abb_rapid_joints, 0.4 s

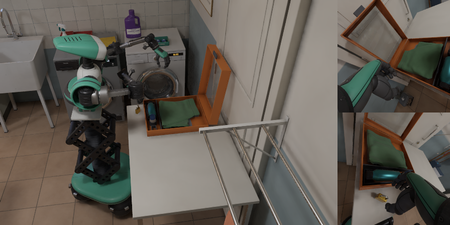R joints 91 -7 -102 103 64 -109 145, 312 114 121, -4 3 -100, 82 -57 -5, 54, tips 15 12 125, 21 81 125, 4 81 126, -13 82 122, -28 84 109. L joints 68 65 -43 105 84 -78 2, 515 261 303, 0 -1 -100, -84 54 -1, 31, tips 15 -24 124, 21 -70 125, 4 -70 125, -12 -70 121, -28 -72 109. Torso joints 285. Base. Camera 370 -1726 1418, 7 78 -62, 99 -10 -1
T_ROB_R: MoveAbsJ [90.7,-7.4,-101.5,103.5,64.3,-108.9,145.0], vmax, fine, tool0;
T_ROB_R: g_MoveTo 53.7;
T_ROB_R: Set_thumb [15.1,12.3,124.6];
T_ROB_R: Set_index [21.4,81.1,125.5];
T_ROB_R: Set_middle [3.7,81.0,125.7];
T_ROB_R: Set_ring [-12.6,81.6,121.9];
T_ROB_R: Set_little [-27.8,84.0,109.3];
T_ROB_L: MoveAbsJ [68.4,64.6,-42.7,104.9,83.7,-77.6,1.6], vmax, fine, tool0;
T_ROB_L: g_MoveTo 31.3;
T_ROB_L: Set_thumb [15.2,-23.7,123.9];
T_ROB_L: Set_index [21.0,-69.7,125.3];
T_ROB_L: Set_middle [4.5,-70.3,125.0];
T_ROB_L: Set_ring [-12.3,-70.2,121.4];
T_ROB_L: Set_little [-27.6,-72.2,108.8];
Set_torso [285.1];
Set_base [0.0,0.0,0.0];

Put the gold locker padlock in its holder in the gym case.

T_ROB_R: MoveAbsJ [88.7,-7.3,-101.7,102.9,62.4,-109.2,144.4], vmax, fine, tool0;
T_ROB_R: g_MoveTo 44.6;
T_ROB_R: Set_thumb [15.1,17.3,124.6];
T_ROB_R: Set_index [21.4,76.1,125.5];
T_ROB_R: Set_middle [3.7,75.0,125.7];
T_ROB_R: Set_ring [-12.6,76.6,121.9];
T_ROB_R: Set_little [-27.8,79.0,109.3];
T_ROB_L: MoveAbsJ [68.3,64.6,-42.8,104.9,83.7,-77.5,1.6], vmax, fine, tool0;
T_ROB_L: g_MoveTo 31.2;
T_ROB_L: Set_thumb [15.4,-23.6,123.9];
T_ROB_L: Set_index [21.0,-69.9,125.3];
T_ROB_L: Set_middle [4.5,-70.5,125.1];
T_ROB_L: Set_ring [-12.3,-70.3,121.4];
T_ROB_L: Set_little [-27.6,-72.3,108.9];
Set_base [0.2,0.0,0.0];
